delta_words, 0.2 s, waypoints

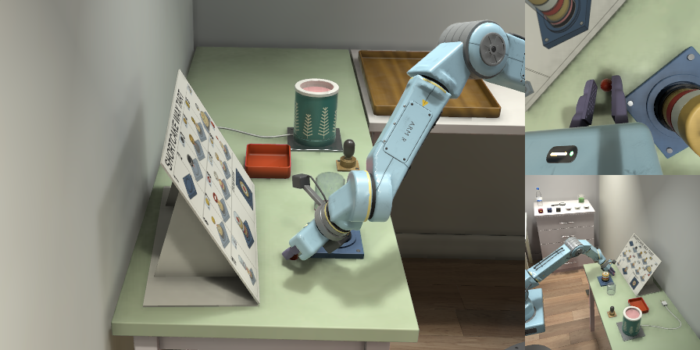R 74 760 1205, -57 74 36, 53 0 85, 23. Camera 782, 1 46 89, 100 -1 0

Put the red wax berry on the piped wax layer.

R right 0 close 8
